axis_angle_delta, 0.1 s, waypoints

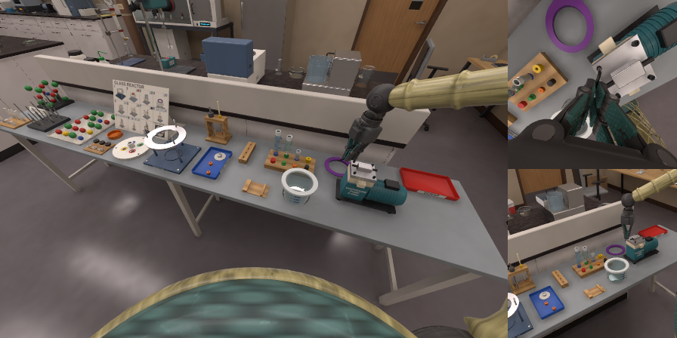R 677 -384 209, -2 6 -100, -95 -32 0, 4. Base. Head 0 46. Camera 131 -1 694, 70 0 -72, 0 -100 0

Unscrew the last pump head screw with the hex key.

position: -2.0 -1.6 -0.1; rotation: 0.01 0.01 1.00 38.8; gripper: 0.0
base: 0.0 0.0 0.0
head: 0.5 -0.3
